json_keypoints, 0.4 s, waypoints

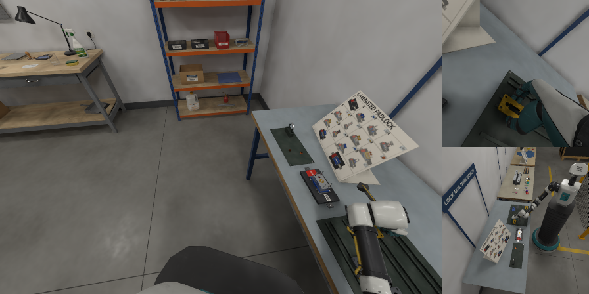R 429 -489 16, 0 0 -100, 40 -92 0, 35, tips 15 23 124, 23 72 125, 6 72 125, -10 40 62, -21 40 56. Base. Camera 69 16 691, 66 18 -73, 26 -96 0
{"arm": {"points": [429.5, -489.3, 136.2, 418.0, -463.9, 16.3, 439.9, -514.1, 16.1], "thumb": [15.5, 22.5, 124.3], "index": [23.4, 72.4, 125.3], "middle": [6.3, 72.2, 125.2], "ring": [-9.6, 40.1, 61.9], "little": [-20.8, 39.7, 56.0]}, "base": [0.0, 0.0, 0.000]}

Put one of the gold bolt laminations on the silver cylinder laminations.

{"arm": {"points": [428.9, -488.5, 145.6, 421.2, -470.7, 25.5, 437.2, -507.2, 25.7], "thumb": [17.2, 42.0, 119.4], "index": [22.3, 61.2, 123.3], "middle": [5.5, 60.9, 122.2], "ring": [-9.6, 40.1, 58.9], "little": [-20.9, 39.7, 53.4]}, "base": [0.1, 0.0, -0.001]}
